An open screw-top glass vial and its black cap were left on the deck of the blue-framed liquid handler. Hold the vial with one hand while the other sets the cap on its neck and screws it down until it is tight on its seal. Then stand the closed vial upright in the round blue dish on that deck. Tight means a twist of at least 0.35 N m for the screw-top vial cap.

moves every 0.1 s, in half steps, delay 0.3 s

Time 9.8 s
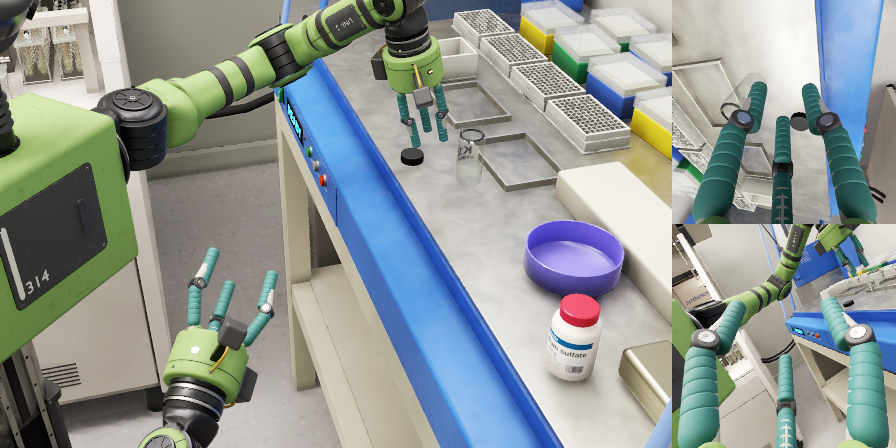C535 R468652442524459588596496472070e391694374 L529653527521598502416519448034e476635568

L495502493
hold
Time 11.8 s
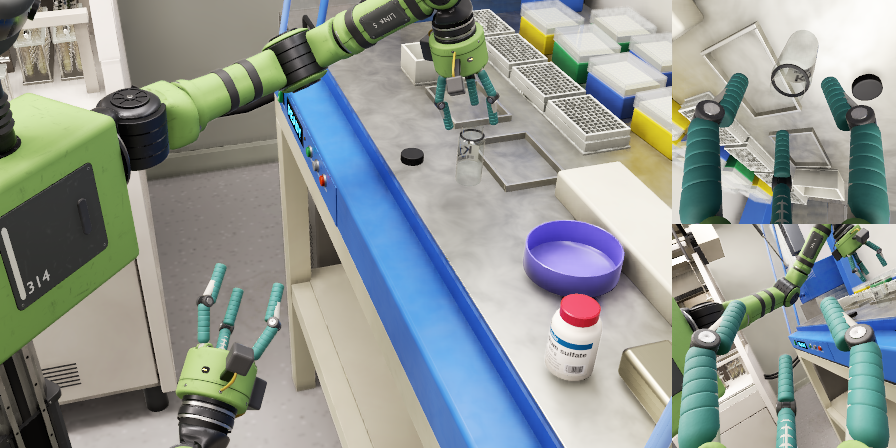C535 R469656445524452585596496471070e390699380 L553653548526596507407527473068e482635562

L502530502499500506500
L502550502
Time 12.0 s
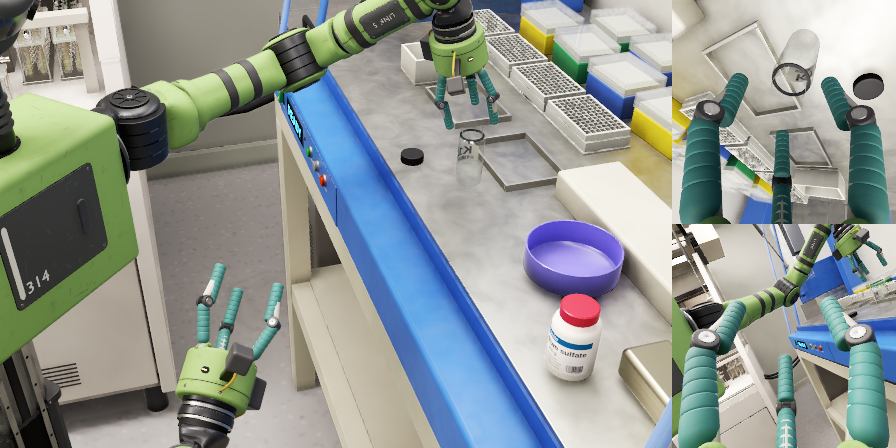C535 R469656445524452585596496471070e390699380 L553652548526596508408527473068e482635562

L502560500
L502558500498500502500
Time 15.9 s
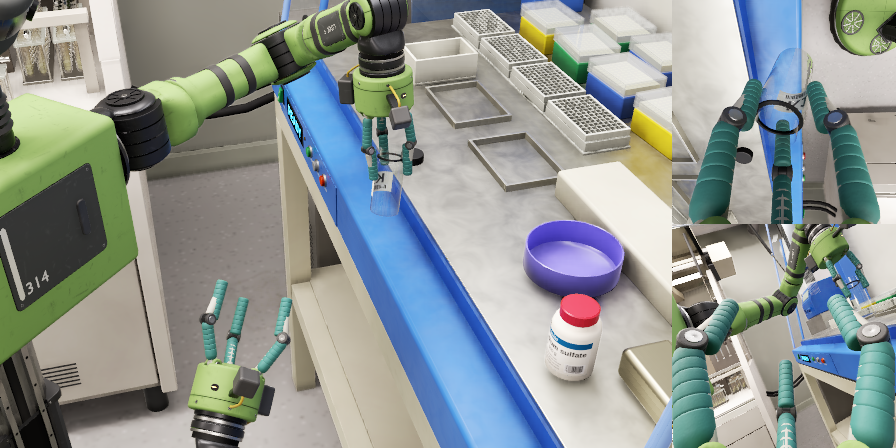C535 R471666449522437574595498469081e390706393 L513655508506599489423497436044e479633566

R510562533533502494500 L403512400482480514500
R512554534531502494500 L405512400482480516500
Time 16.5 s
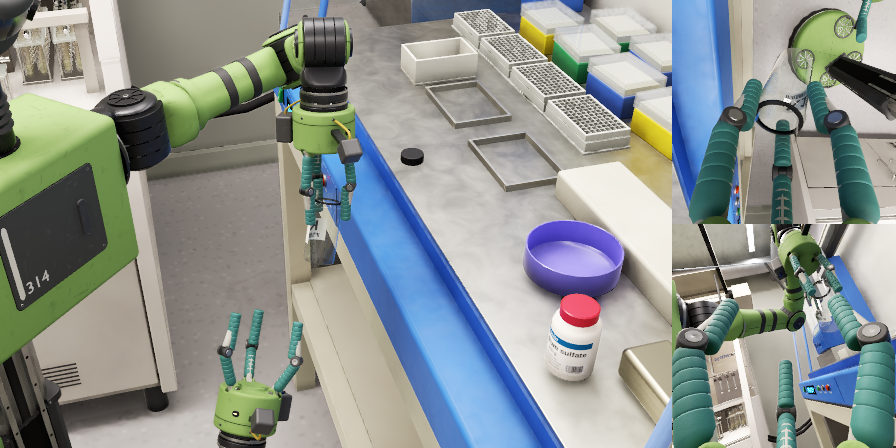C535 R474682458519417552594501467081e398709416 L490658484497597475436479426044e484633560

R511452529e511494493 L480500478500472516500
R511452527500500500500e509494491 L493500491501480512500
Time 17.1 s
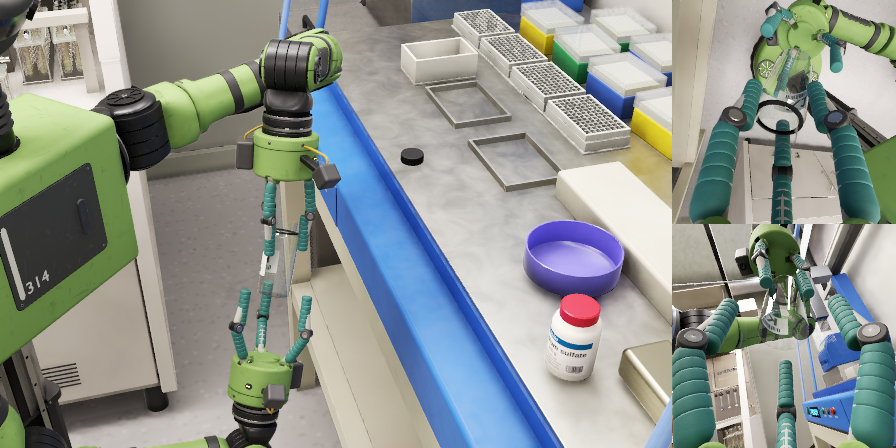C535 R476674466518413547594501466081e401707419 L479659473490595470458469415044e488632554

R502492504500500500460 L502494502
R502496502500500500460
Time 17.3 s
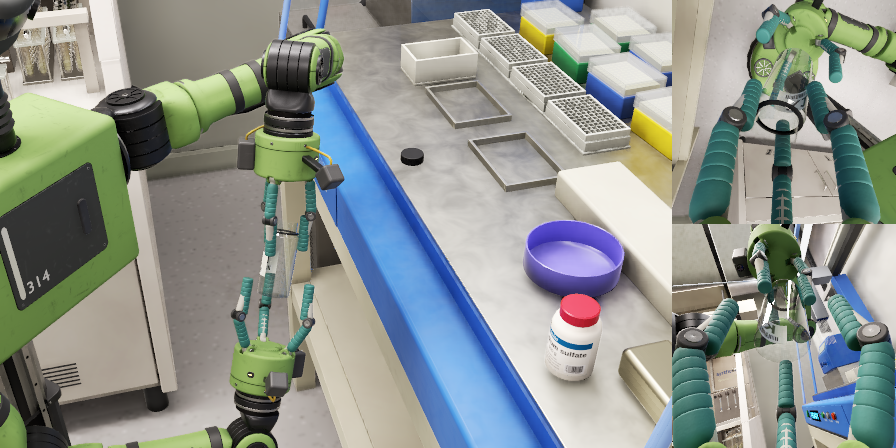C535 R477671467518413547594501466076e402707419 L479659473490595470459469414044e488632554

R500500502500500500460
R500500502500500500460
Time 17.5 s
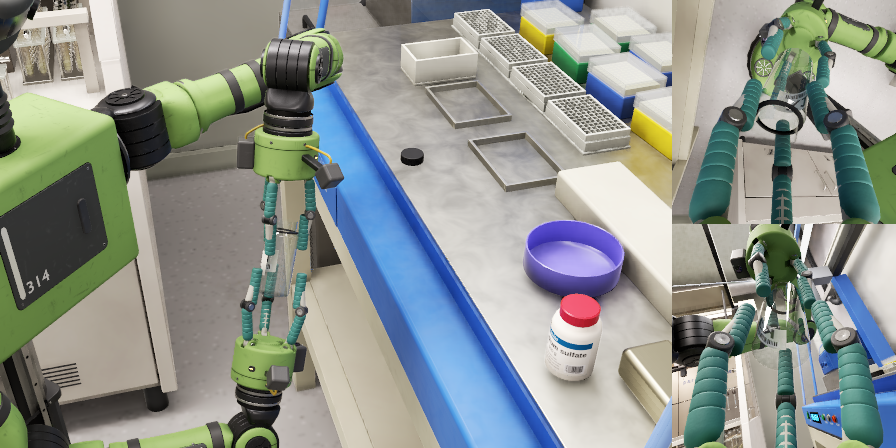C535 R477670468518413546594501466043e402707419 L479659473490595470460469414044e488632554

hold
hold
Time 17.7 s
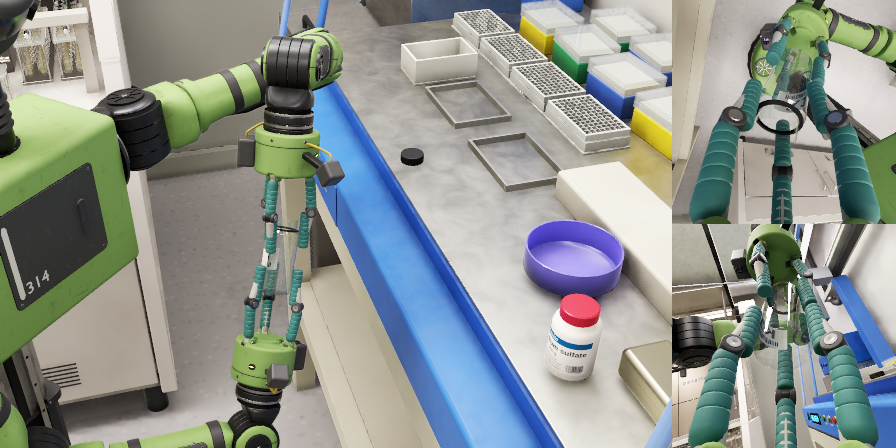C535 R477670468518413546594501466043e402707419 L479659473490595470459469414044e488632555

hold
L500500498500500500521
hold
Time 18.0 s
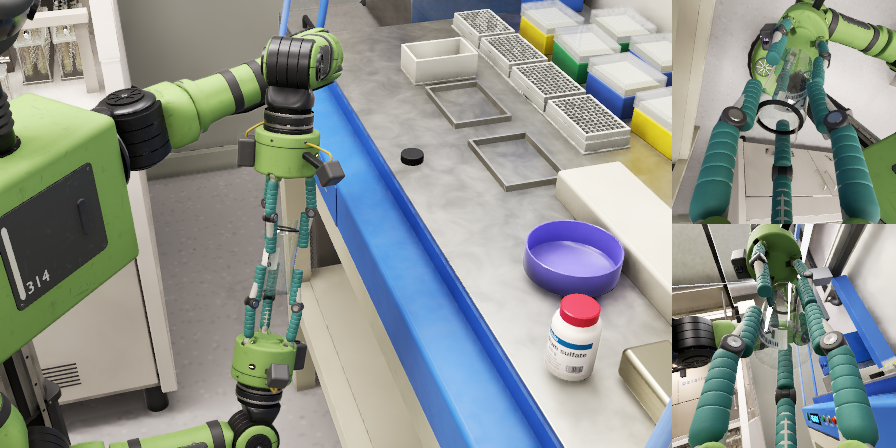C535 R477670468518413546594501466042e402707419 L479659473490595471459469414044e488632554

L500500500
hold
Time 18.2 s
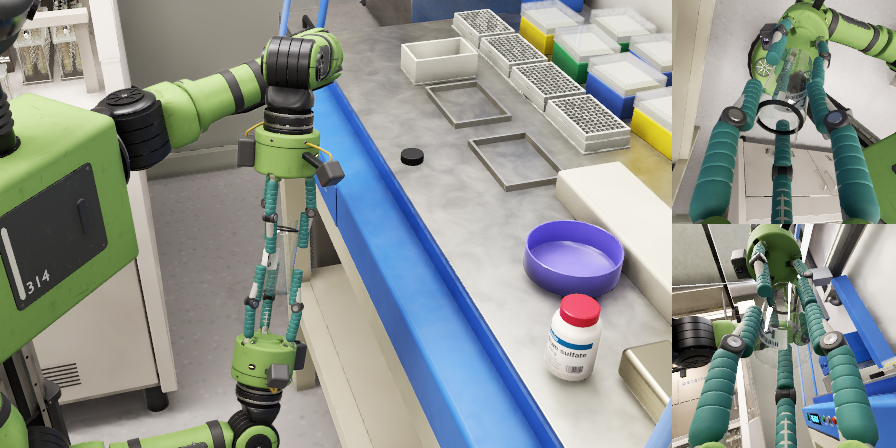C535 R477670468518413546594501466042e402707419 L479659473490595470459469414047e488632554

L500496504498500500500
L503484510494500503500
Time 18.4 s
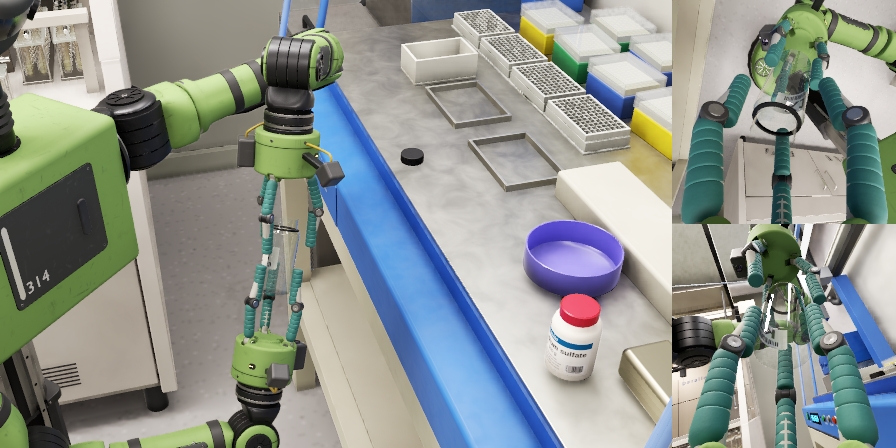C535 R477670468518413546594501466042e402707419 L479659473490595471459469414065e488631554

L508466521487500507500
L517438540477498511500
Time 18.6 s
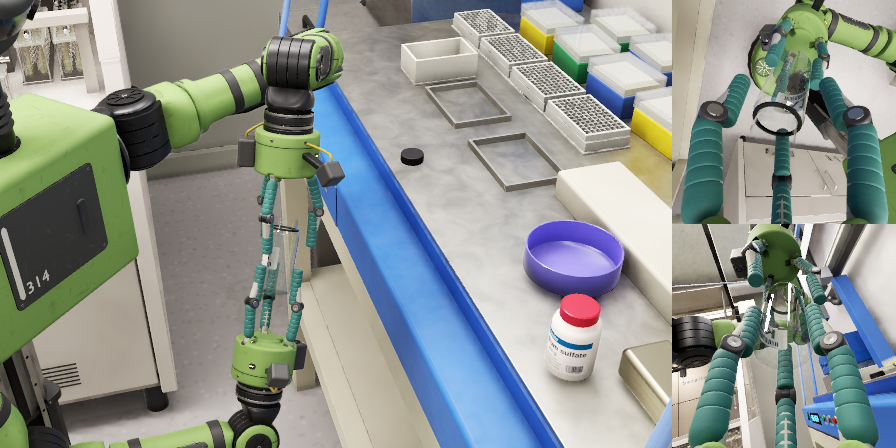C535 R477670468518413546594501466042e402707419 L479659473490595470459469414065e488632554

L527424562472496513500
L542440590483490506500
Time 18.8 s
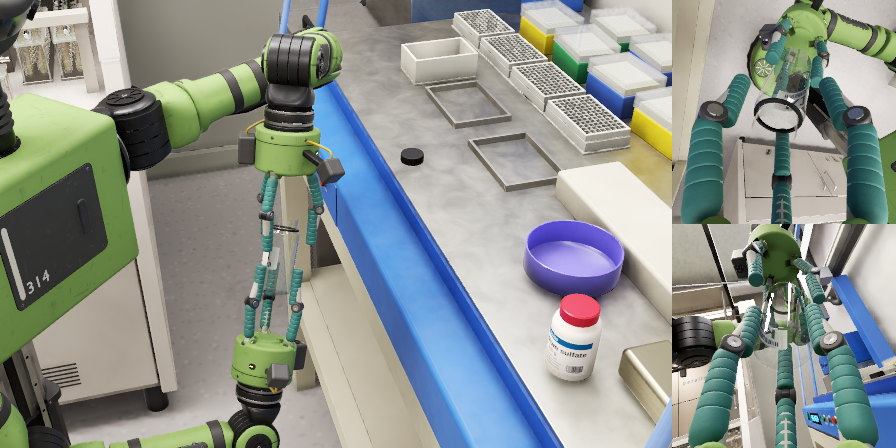C535 R477670468518413546594501466042e402707419 L480657474489594468460466415065e487632557

L552472609498482498500
L562506620515476490500
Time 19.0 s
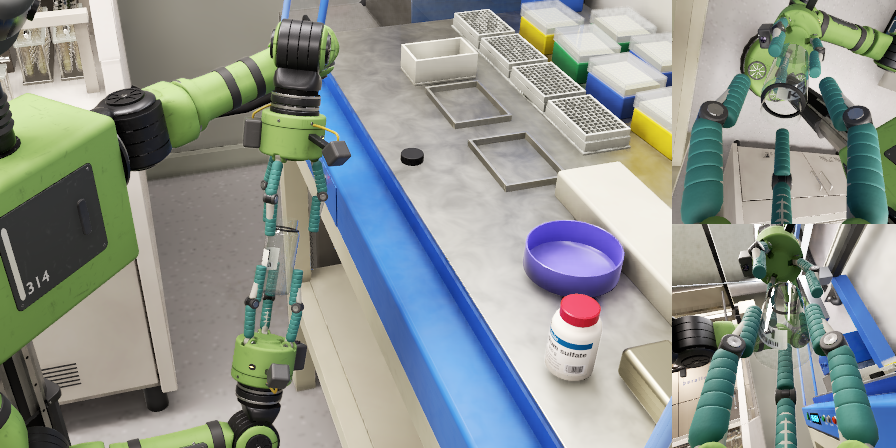C535 R477670468518413546594501466042e402707419 L482650478486591461462458417065e482632562

L566524623524474487500
L568532625528472485500
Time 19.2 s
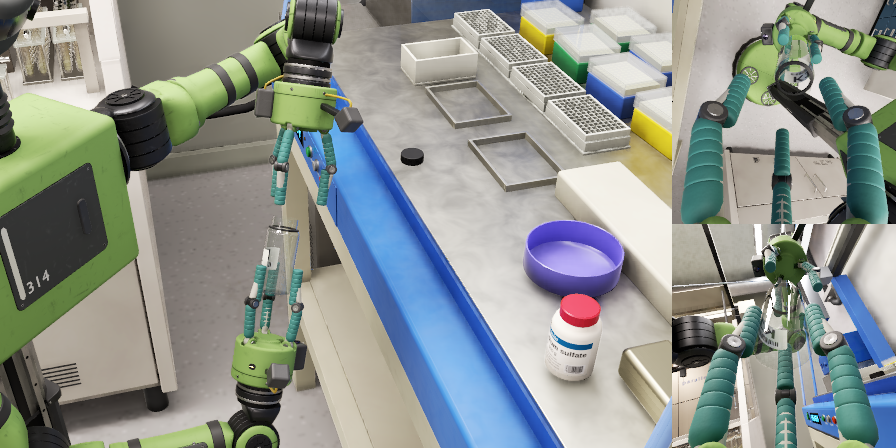C535 R477670468518413547594501466042e402707419 L486647487487589457465455417065e476632568

L570534627528472485500
L569534629528472483500
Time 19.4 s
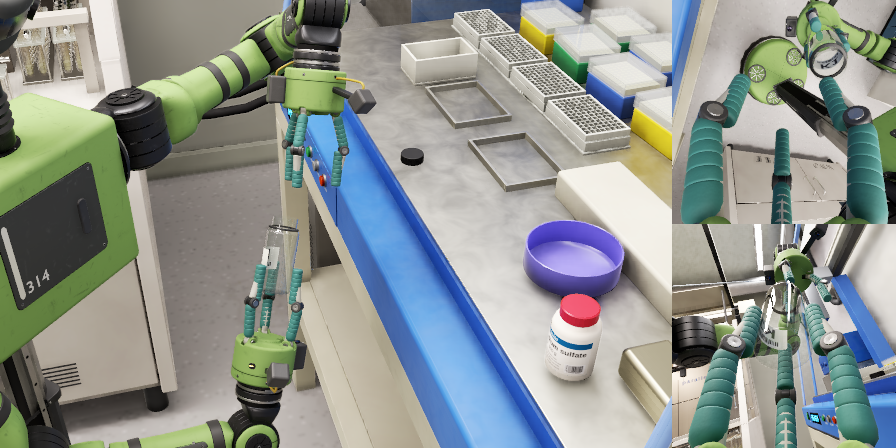C535 R477670468518413547594501466042e402707419 L491648497493592461470461413065e471633573

L569534631528472483500
L567534629530472483500e455506525
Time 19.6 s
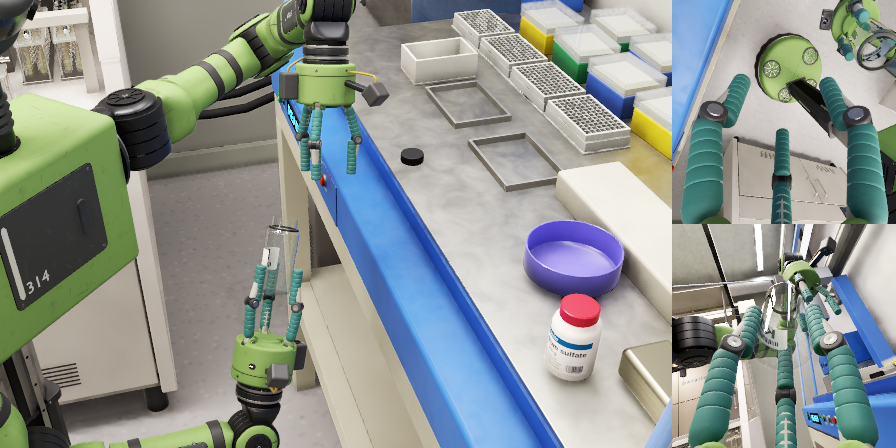C535 R477670468518413546594501466042e402707419 L497651507500595468476469408065e466634576

L567534629530470483500e461508520
L570532627530472483500
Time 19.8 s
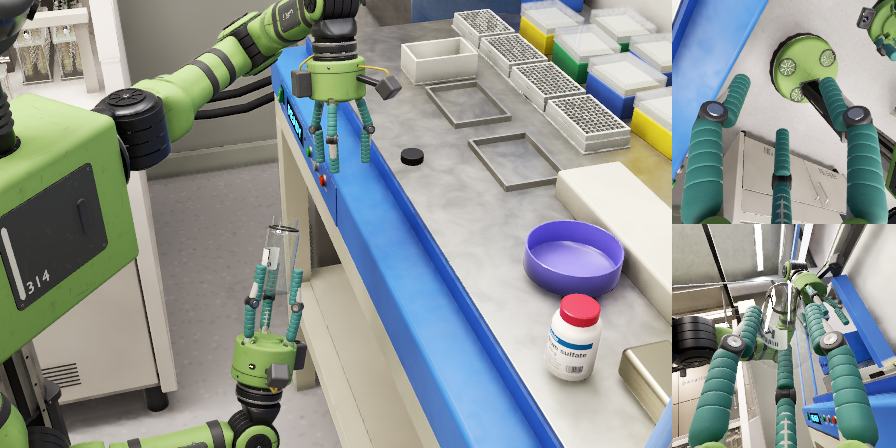C535 R477670468518413547594501466042e402707419 L502653518507597475482477405065e461634579

L569532629528470483500
L569532629528472483500
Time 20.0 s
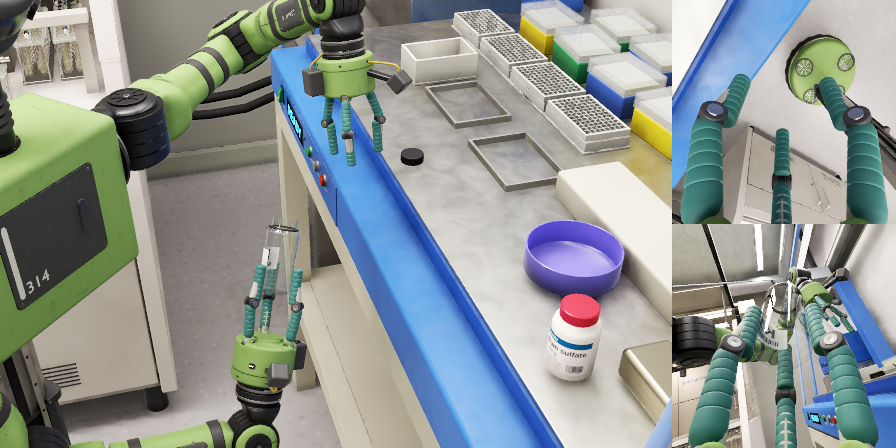C535 R477670468518413546594501466042e402707419 L508656528512598484489485402065e457634580

L568534627528472485500
L569540619523474493500
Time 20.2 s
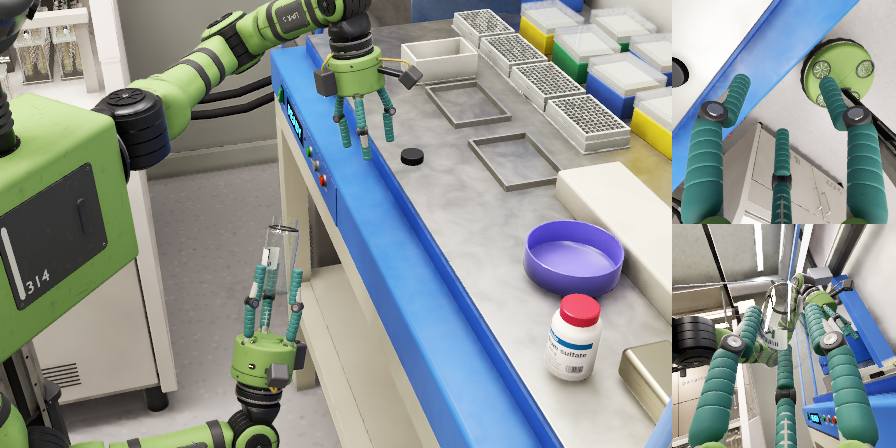C535 R477670468518413546594501466042e402707419 L513658539518598492496493400065e455635582

L566548604516478504500
L560554575502484518500
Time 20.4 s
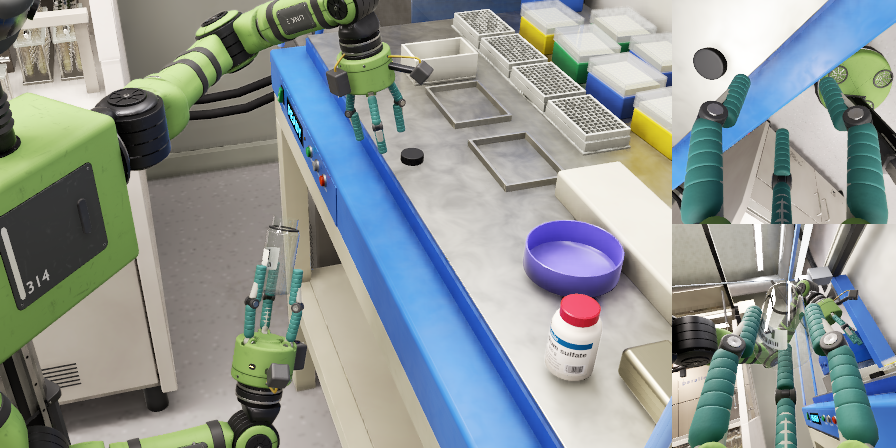C535 R477670468518413546594501466042e402707419 L519661549522598501504500400065e452634583

L551556548493492527500
L537546525489496529500
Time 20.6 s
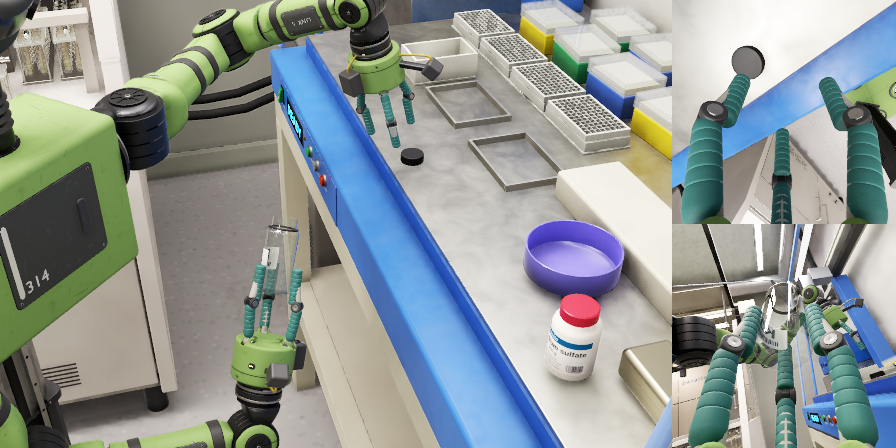C535 R477670468518413546594501466042e402707419 L524664559522597507511505401065e453634582

L525534513491500523500
L514518504
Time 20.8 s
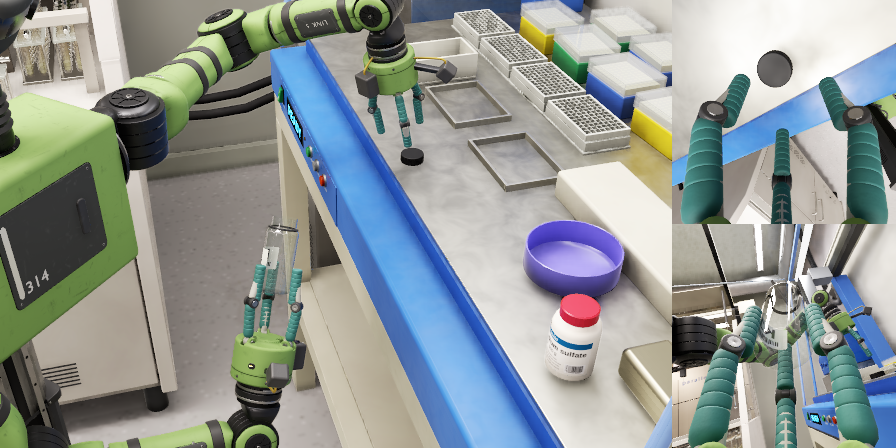C535 R477670468518413546594501466042e402707419 L529669564515599506514504401065e457634581

hold
hold
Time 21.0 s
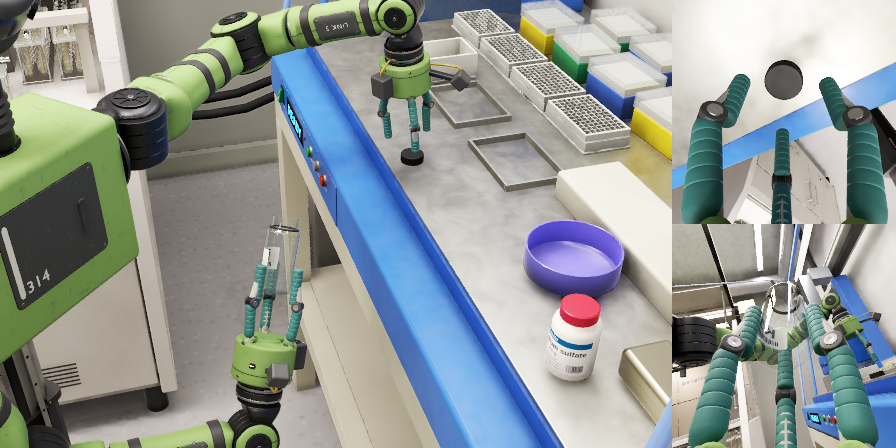C535 R478670468518413546594501466042e402707419 L531672566507600503515502401065e461634578

hold
hold
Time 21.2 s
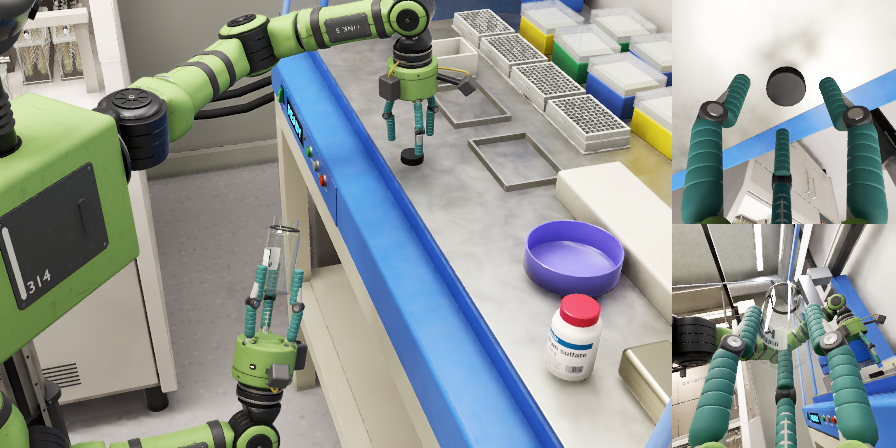C535 R478670468518413546594501466042e402707419 L532673566504600502514501401065e463635578

L500502500500498500492
L500508500498498502500
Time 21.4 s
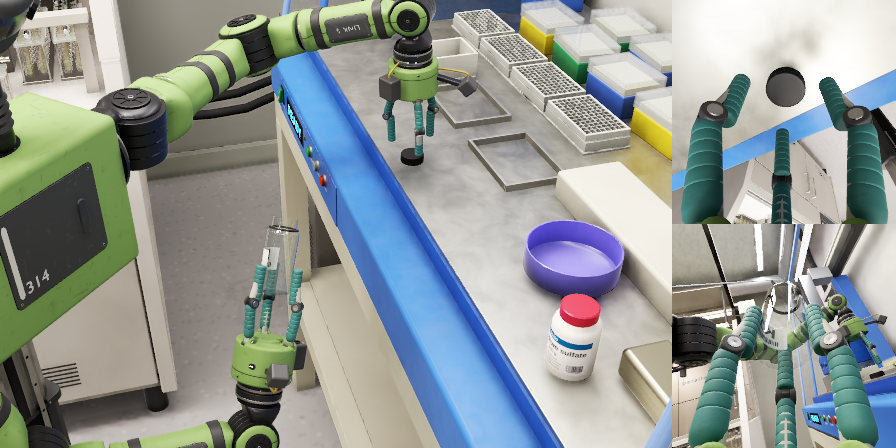C535 R477670468518413546594501466042e402707419 L532673566505600502514502401065e463635578

L498514500497500506500
L498524500497500508500
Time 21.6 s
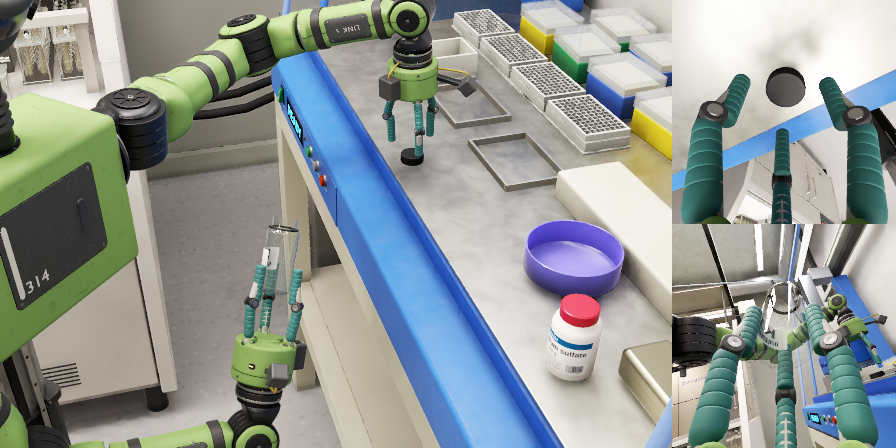C535 R477670468518413546594501466042e402707419 L532673566505600502514502401060e463635578

L498532500497500508500
L500536500497500506500
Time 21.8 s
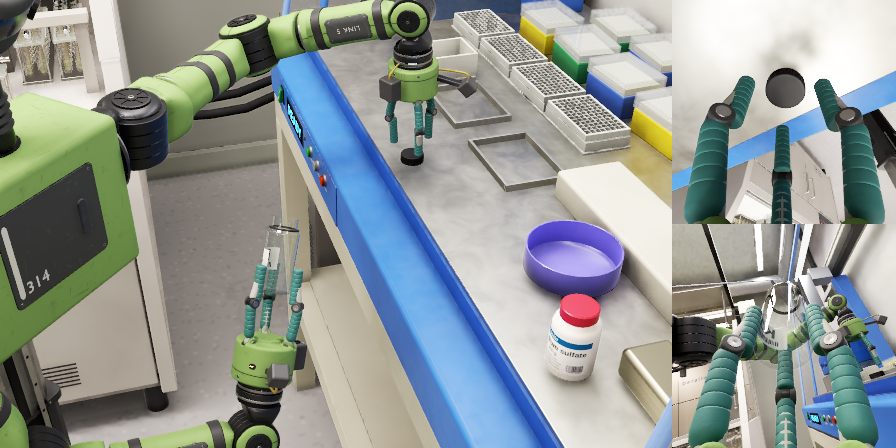C535 R477670468518413546594501466042e402707419 L532674566504600502515501401057e463635578

L500530500
L500520500
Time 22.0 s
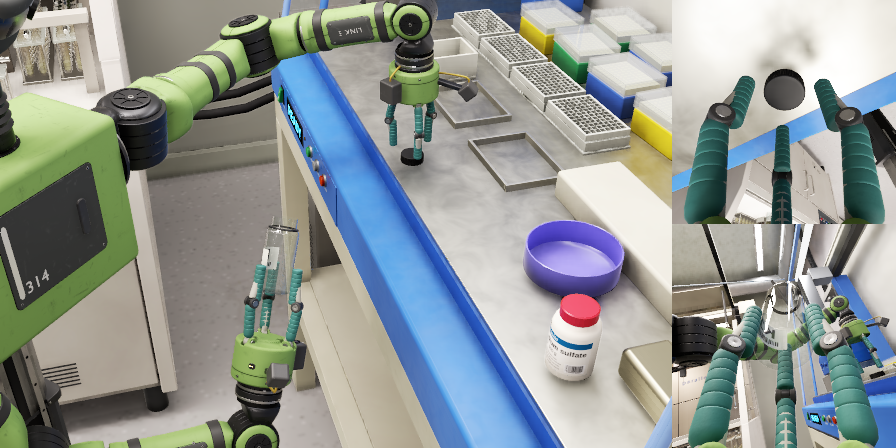C535 R477670468518413546594501466042e402707419 L532677566501600501515501401057e464635577

hold
hold
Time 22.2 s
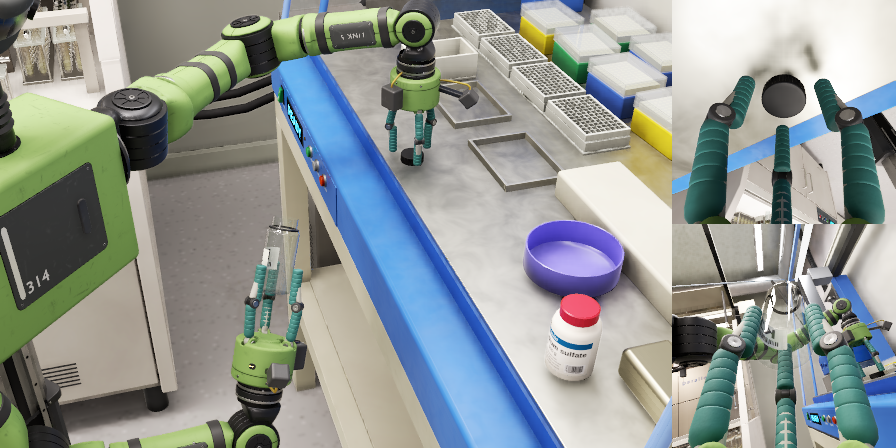C535 R477670468518413546594501466042e402707419 L532680566500600500514500401057e464635577

L500500500500500500460
L500500500500500500460
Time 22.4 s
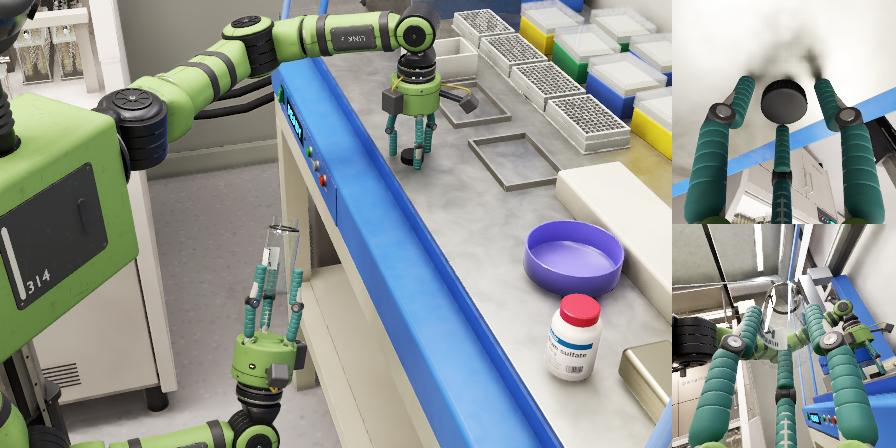C535 R477670468518413546594501466042e402707419 L532681566500600500514500401057e464635577

L500500500500500500460
L500500500500500500460
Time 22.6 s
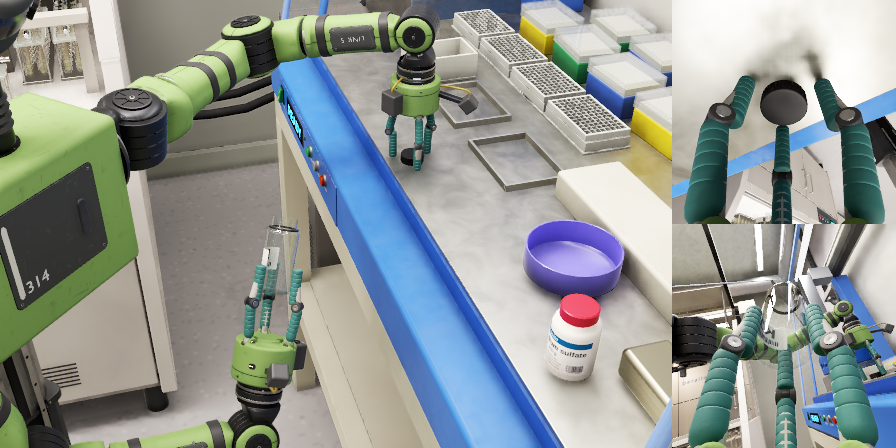C535 R477670468518413546594501466042e402707419 L532681566500600500514500401056e464635577

hold
hold
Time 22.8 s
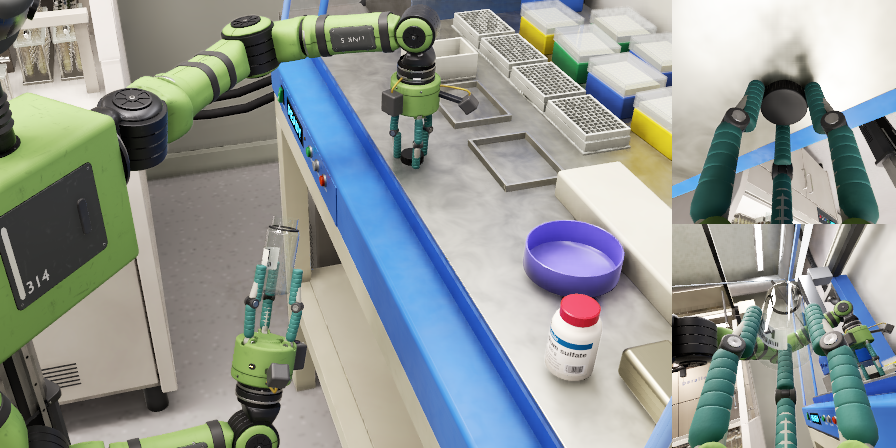C535 R477670468518413546594501466042e402707419 L532681566500600500514500401039e464635577

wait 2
L500484500500496496500
L500464500503492494500
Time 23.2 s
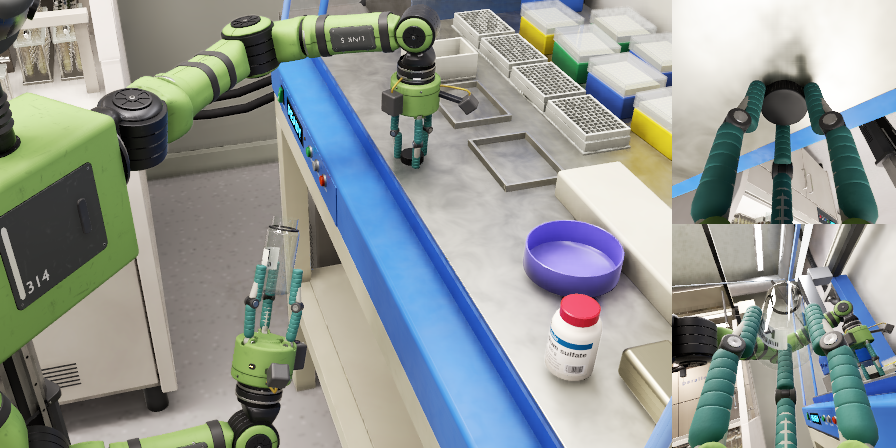C535 R477670468518413546594501466042e402707419 L532681566500600500514500401038e464635577

L497430492503484490500
L488408479503478488500
L472406450499472494500
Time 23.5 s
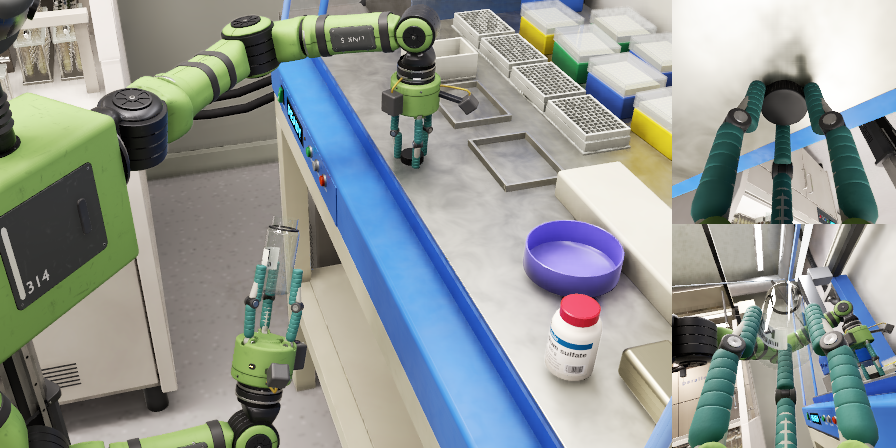C535 R477670468518413546594501466042e402707419 L532680566501600500515500401038e463635578

L455418424492472501500
L439440400487472511500
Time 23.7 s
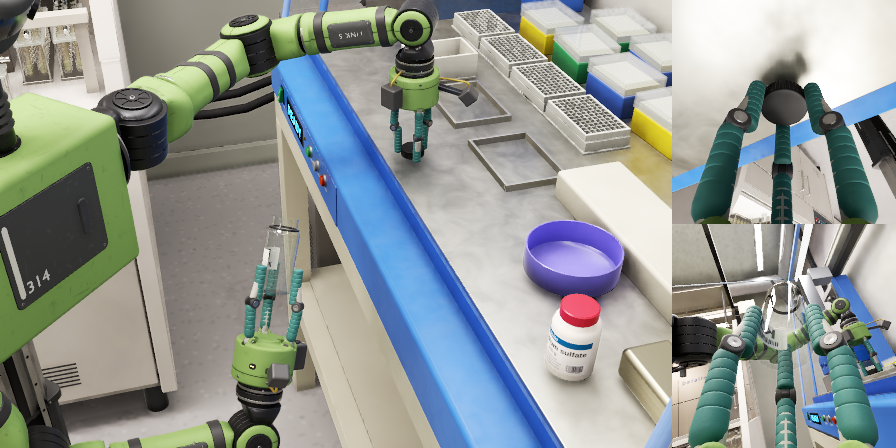C535 R477670468518413546594501466042e402707419 L532674565503600501520501402038e463634578

L432456389482474516500
L429464383480474518500
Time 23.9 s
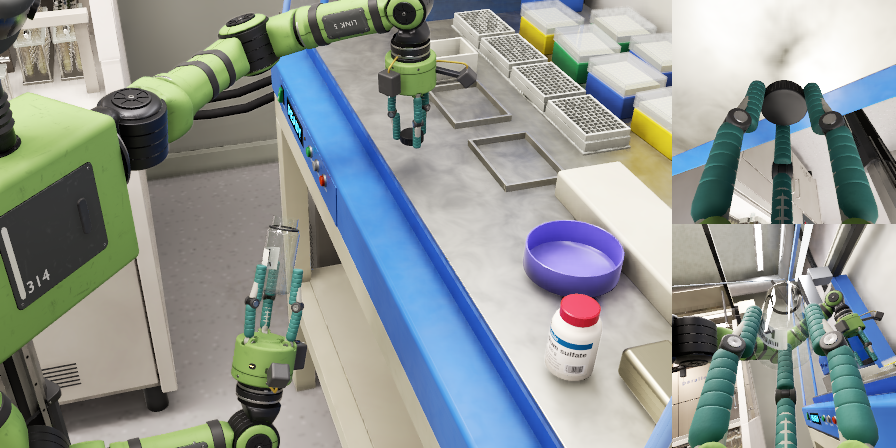C535 R477670468518413546594501466042e402707419 L529666561506600502528500404038e463634578

L429468381478476520500
L430468379478476520500
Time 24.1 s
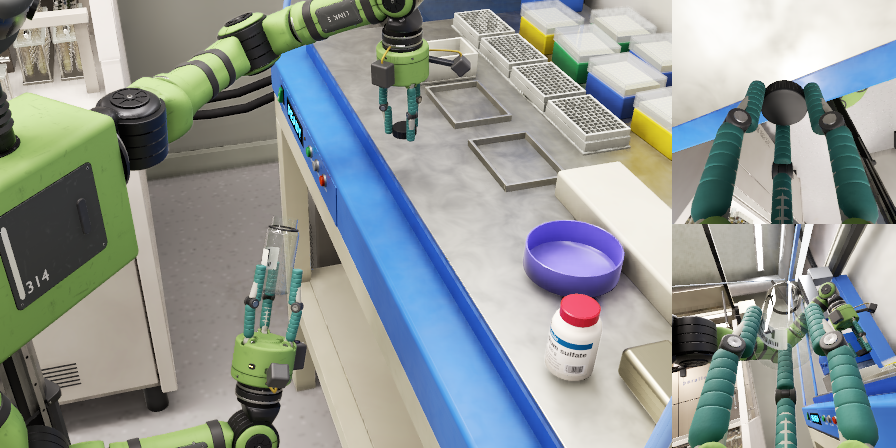C535 R477670468518413546594501466042e402707419 L524661553504600498535497406038e464634577

L427468381478476520500
L427468381478474520500
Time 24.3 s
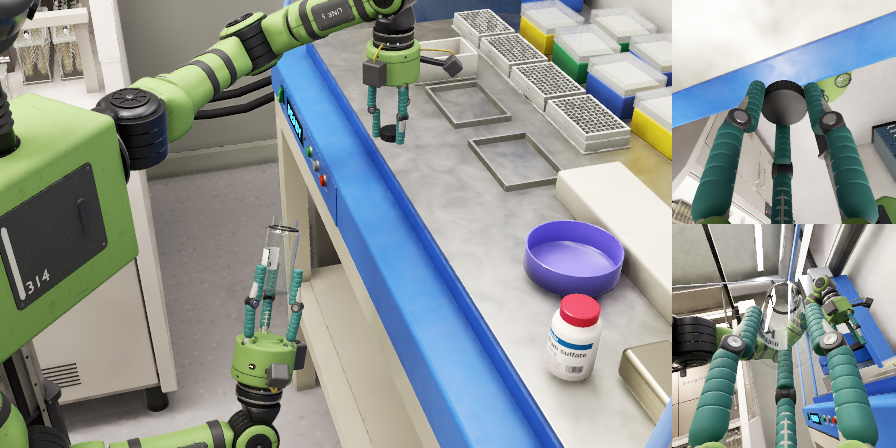C535 R477670468518413546594501466042e402707419 L519658543500600493542494410038e465634577

L430468379478474520500
L430466379478476520500
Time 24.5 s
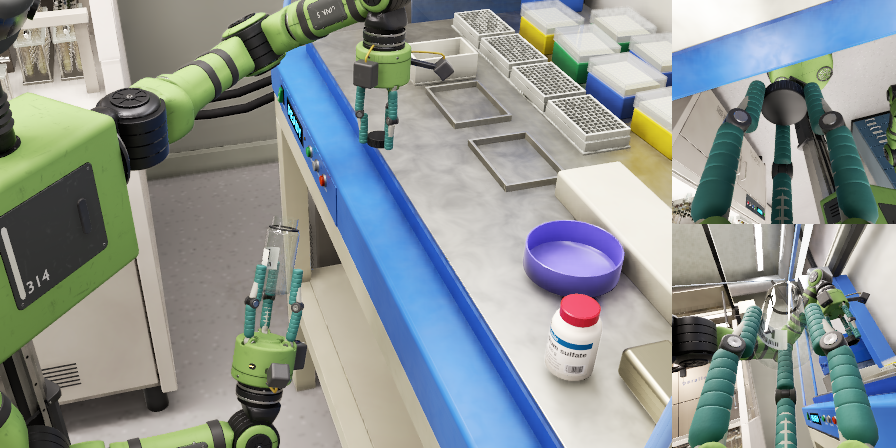C535 R477670468518413546594501466042e402707419 L513655534495599487549491413038e466634576

L430466379478476520500
L428466379478476518500
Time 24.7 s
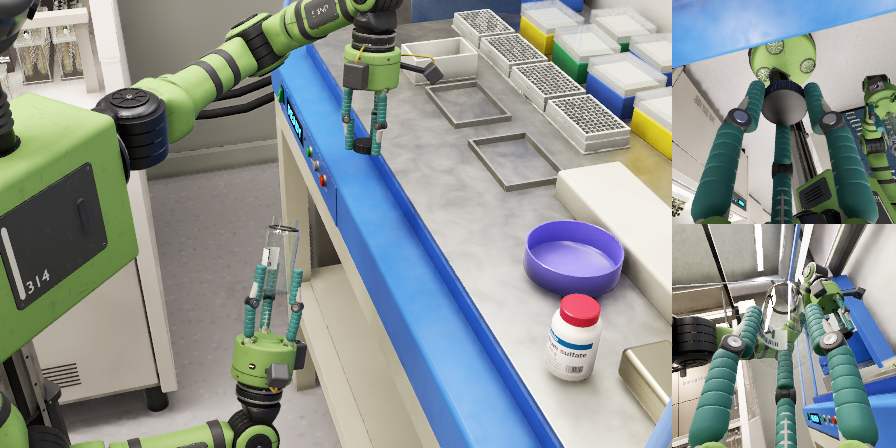C535 R477670468518413546594501466042e402707419 L507653524492598480556488418038e468634575

L428466379478474518500e541506473
L430468379478476520500e542506465
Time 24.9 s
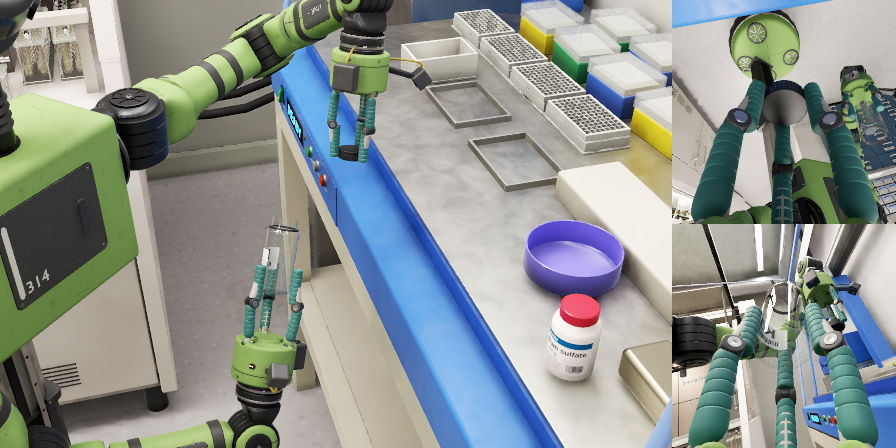C535 R477670468518413546594501466042e402707419 L501650514489596474562486423038e470633573

L431472383480476520500
L441488398482478518500
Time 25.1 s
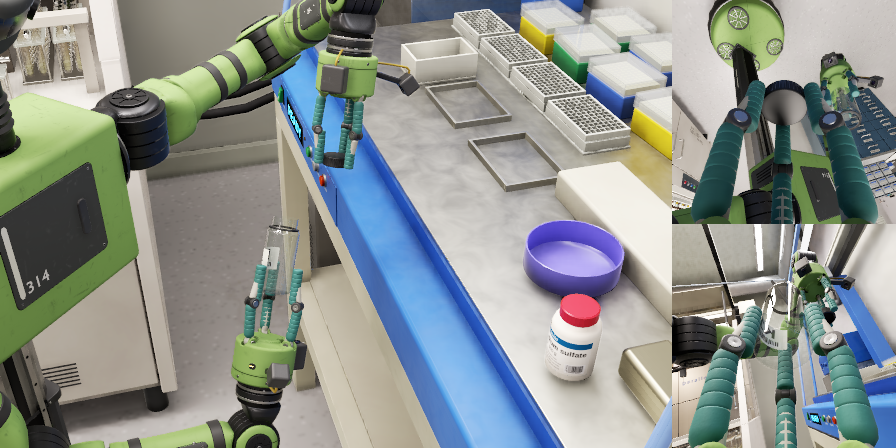C535 R477670468518413546594501466042e402707419 L496647504486594468568485428038e473633571

L455506416488478515500
L471524442493482511500
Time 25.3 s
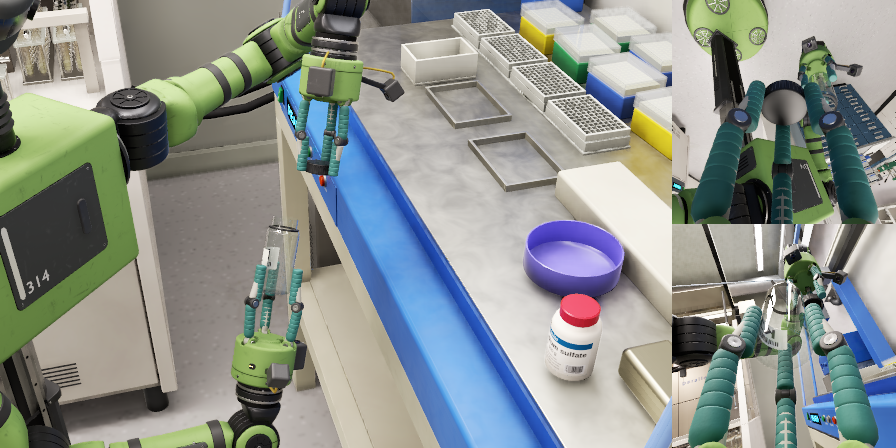C535 R477670468518413546594501466042e402707419 L490644495485591461574484434038e477634567

L482532462497486510500
L490524479
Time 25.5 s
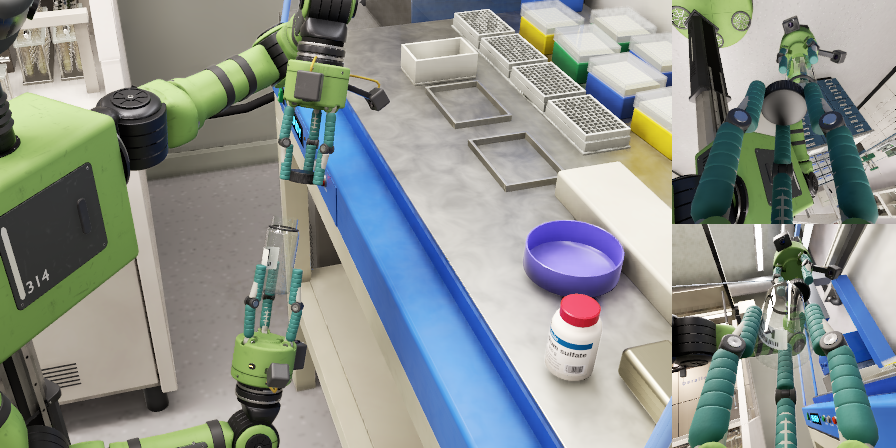C535 R477670468518413546594501466042e402707419 L485643486483588456578485440038e480634565

hold
hold
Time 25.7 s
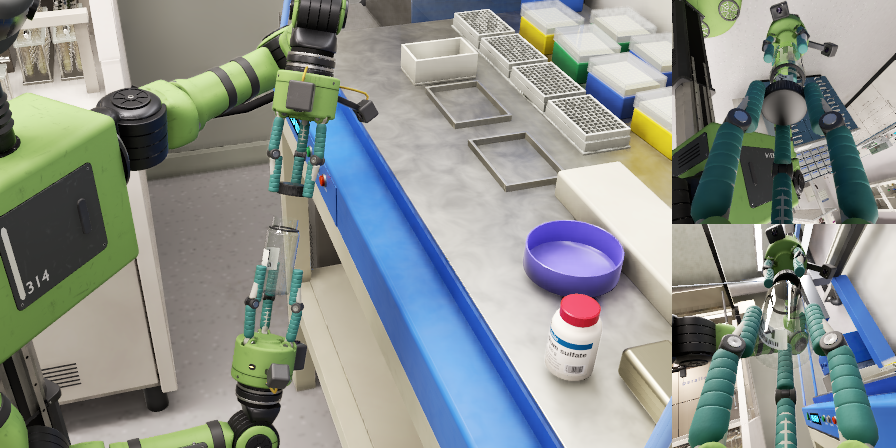C535 R477670468518413546594501466042e402707419 L483646481483587454582487444038e480635564

hold
hold
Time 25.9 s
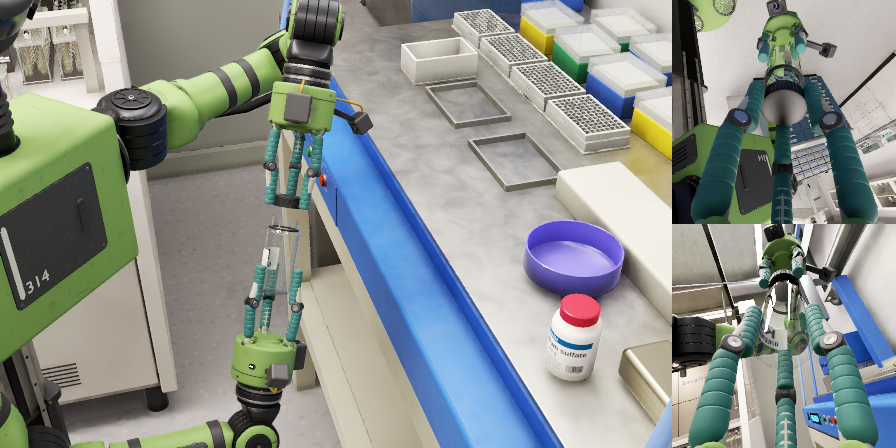C535 R477670468518413546594501466042e402707419 L482648480482587453583488446038e480635564

L498504498
L498508498
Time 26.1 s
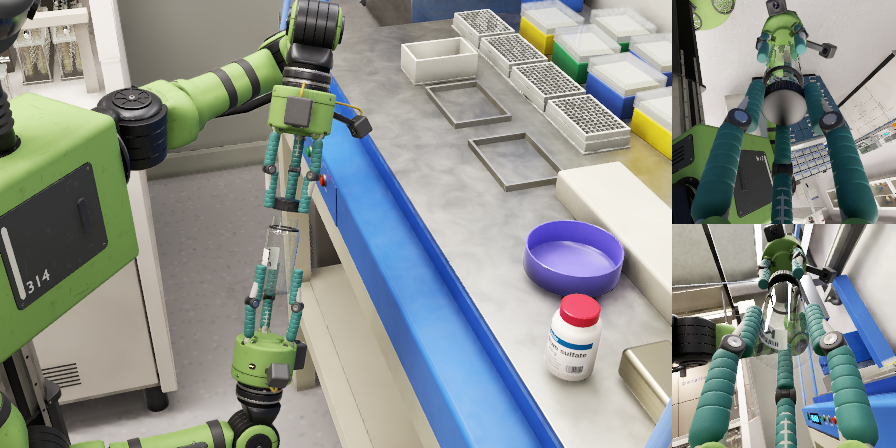C535 R477670468518413546594501466042e402707419 L482648479482587453583488446038e480635564

L498512496
L498512496500502500500
L498512496497512494500
